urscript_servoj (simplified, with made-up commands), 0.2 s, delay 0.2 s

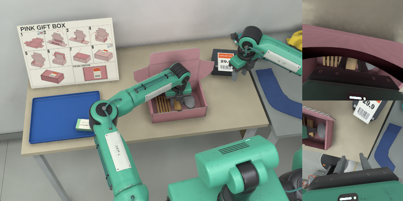R joints 106 49 -88 97 -78 103 -149, 588 -273 197, 0 0 -100, 34 -94 0, 45. L joints 95 11 -99 78 96 -82 62, 634 -26 19, 1 0 -100, -9 -100 0, 31. Torso joints 465. Base. Camera -208 282 1286, 57 -13 -81, -24 -97 -1
right: servoj([1.8486, 0.8483, -1.5305, 1.7011, -1.3553, 1.7894, -2.6052])
right: rq_move(152)
left: servoj([1.6517, 0.1878, -1.7318, 1.3688, 1.6702, -1.4381, 1.0810])
left: rq_move(182)
set_torso([0.465])
set_base([0.000, 0.000, 0.0000])

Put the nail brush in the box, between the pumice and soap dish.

left: servoj([1.6521, 0.1876, -1.7319, 1.3688, 1.6706, -1.4390, 1.0810])
left: rq_move(148)
set_base([0.000, 0.000, 0.0001])
